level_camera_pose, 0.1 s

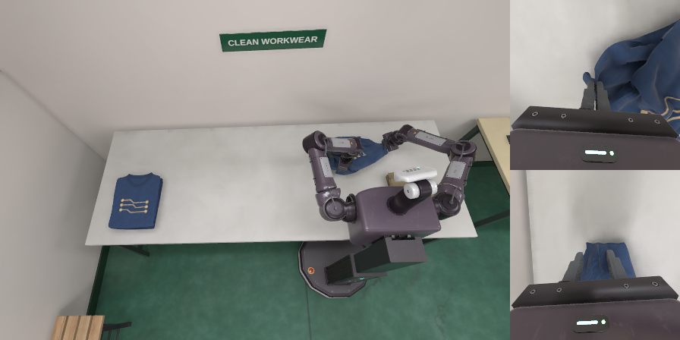R 769 1499 894, 9 93 36, 28 32 -90, 40. L 453 1474 714, -1 100 -1, 33 1 94, 3. Base. Camera 1554, -4 90 44, 100 4 0
R692875473509593536528532410040 L613868428499600499533501594003 B500500500

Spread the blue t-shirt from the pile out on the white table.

R692872473509593536528532410043 L613868428499600499533501594004
